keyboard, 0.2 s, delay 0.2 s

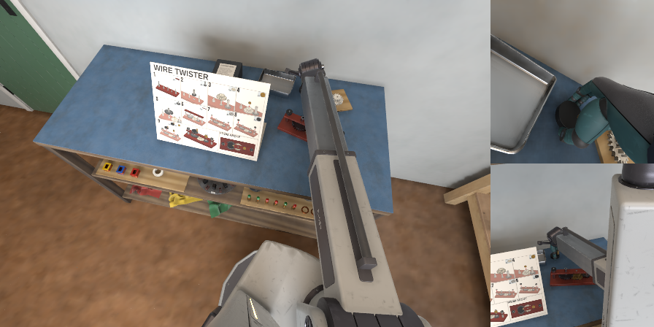R 279 808 796, 1 100 0, 48 0 88, 47, tips 15 15 122, 24 77 123, 6 77 123, -8 29 65, -17 31 56. Base. Head 34 63. Camera 1663, 0 89 45, 100 0 0

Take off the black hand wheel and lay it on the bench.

> z3 index 0 1 0 middle 0 1 0 ring 0 0 1
